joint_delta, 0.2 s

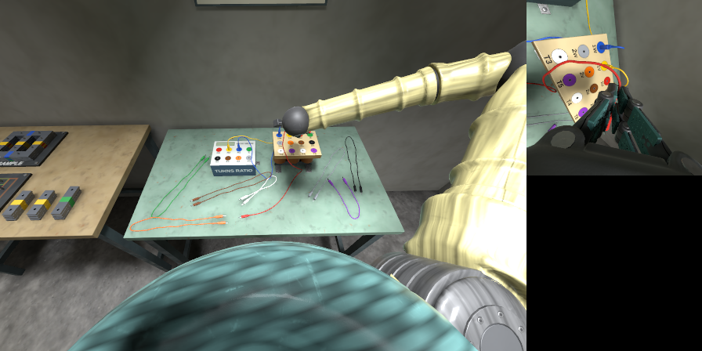R joints 117 57 48 130 41 80 36, 703 -338 284, 64 -38 -67, 45 -53 72, 5. Torso joints 789. Base. Head -16 53. Camera 121 -21 809, 58 -17 -80, -28 -96 0

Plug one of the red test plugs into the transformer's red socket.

R441530520499323529705495 B500500500 E500500
